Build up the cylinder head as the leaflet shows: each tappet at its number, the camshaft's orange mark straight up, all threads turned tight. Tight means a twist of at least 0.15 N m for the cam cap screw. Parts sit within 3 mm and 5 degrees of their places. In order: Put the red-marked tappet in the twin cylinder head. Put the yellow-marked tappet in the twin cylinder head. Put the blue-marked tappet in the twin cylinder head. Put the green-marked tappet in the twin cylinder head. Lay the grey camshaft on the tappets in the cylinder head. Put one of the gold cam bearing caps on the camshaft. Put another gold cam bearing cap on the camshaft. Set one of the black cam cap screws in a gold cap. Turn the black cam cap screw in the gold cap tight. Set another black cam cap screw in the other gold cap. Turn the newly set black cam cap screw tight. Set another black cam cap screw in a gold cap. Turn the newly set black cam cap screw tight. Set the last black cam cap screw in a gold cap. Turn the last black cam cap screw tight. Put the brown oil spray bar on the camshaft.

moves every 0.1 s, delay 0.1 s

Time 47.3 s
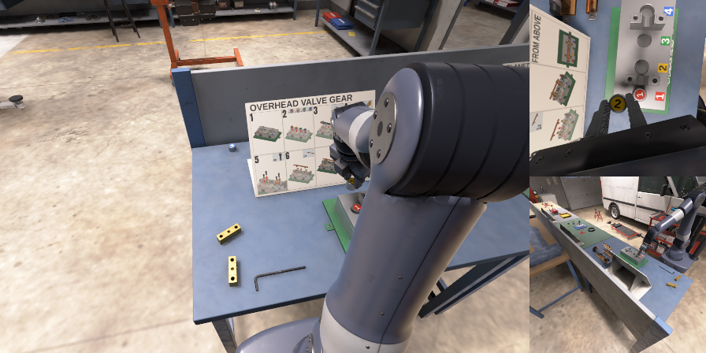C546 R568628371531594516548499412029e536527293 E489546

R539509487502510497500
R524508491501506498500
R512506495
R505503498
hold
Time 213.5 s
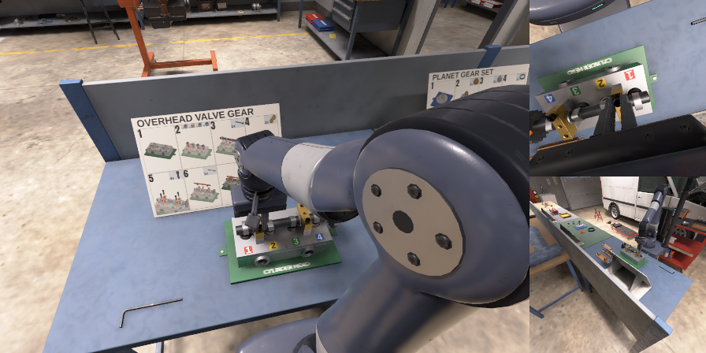C546 R498631339501600500402501480012e528524277 E489546

hold
hold
R502502500500525500500
R502502500500550500500
R501502500500559500500
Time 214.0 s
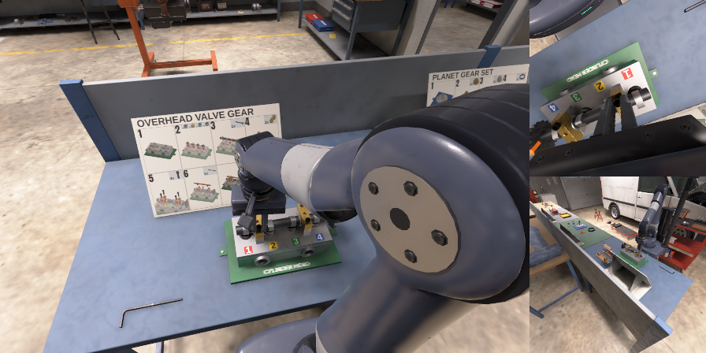C546 R498631339500600500400500505012e528524277 E489546

R501502500500561500500
R501502500500561500500
R501501500500561500500
R501501500500560500500
R501501500500562501500
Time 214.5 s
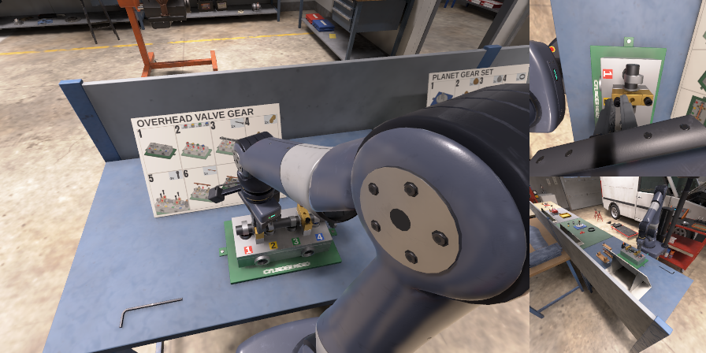C546 R498631339501600501471500596012e528524277 E489546

R501500500500560501500
R501500500500560500500
R501500500500561500500
R501500500500561500500
R501500500500560501500
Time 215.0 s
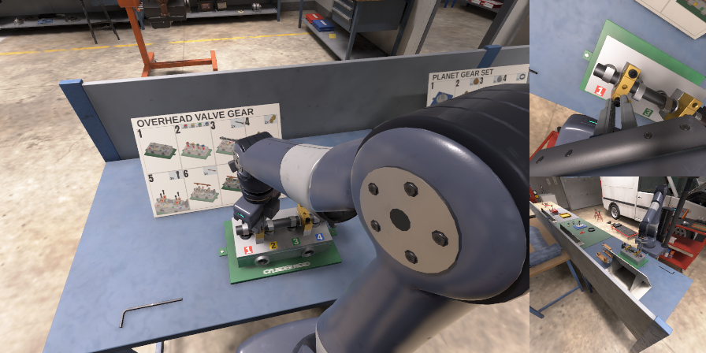C546 R498631339501600501566499575012e528524277 E489546

R501500500500561501500
R501500500500560500500
R501500500500561500500
R501500500500559501500
R501500500500559500500
